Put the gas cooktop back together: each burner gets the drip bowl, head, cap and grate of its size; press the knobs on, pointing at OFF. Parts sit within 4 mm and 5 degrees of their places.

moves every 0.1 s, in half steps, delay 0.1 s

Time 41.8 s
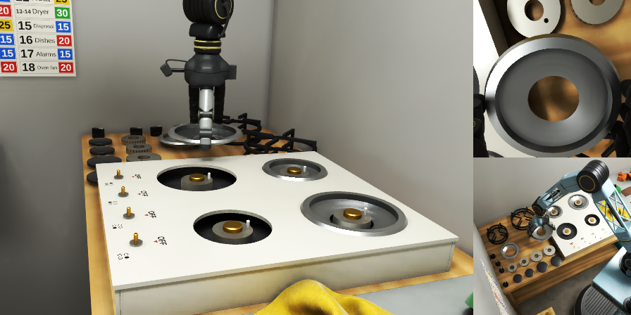C517 R482559501500600503495497600152t500404674i530593677m500597674r470592677e436399441

R494496382
R494498382
R494504382498500499500
R495508386
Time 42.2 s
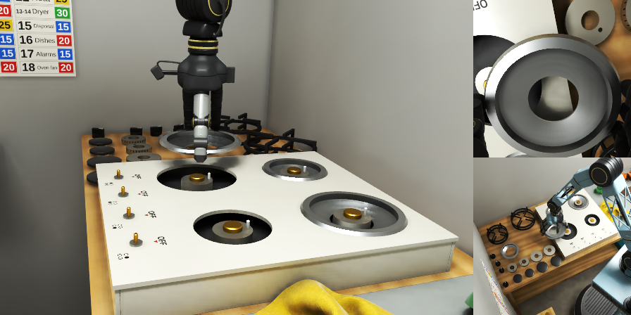C517 R482559477500600503495497600152t500404674i530593677m500597674r470592677e436392428

R497512403t500512505i500496502
R497512424
R498508458
hold
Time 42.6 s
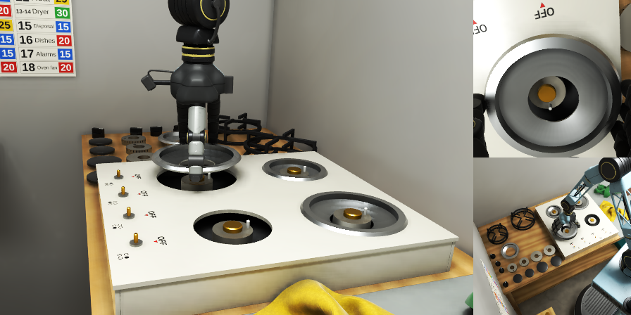C517 R481561458500600502495498600152t500404674i530593677m500597674r470592677e437390421

hold
hold
R505512506499500502500
R506524508499500504500
